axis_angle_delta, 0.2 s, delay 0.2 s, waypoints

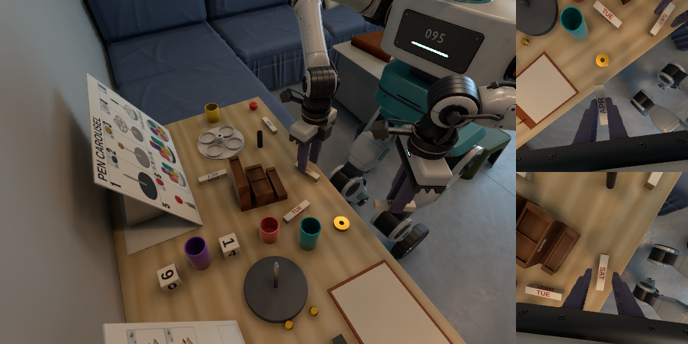R 481 -43 805, 0 0 -100, -98 -18 0, 42. L 461 210 888, 0 0 -100, -62 -79 0, 17. Base. Camera 890 343 1404, -35 -56 -75, -83 56 -4

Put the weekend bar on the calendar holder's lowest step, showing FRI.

right position: 0.0 0.0 -2.3; rotation: 0.39 -0.38 0.84 0.1
left gripper: 0.9
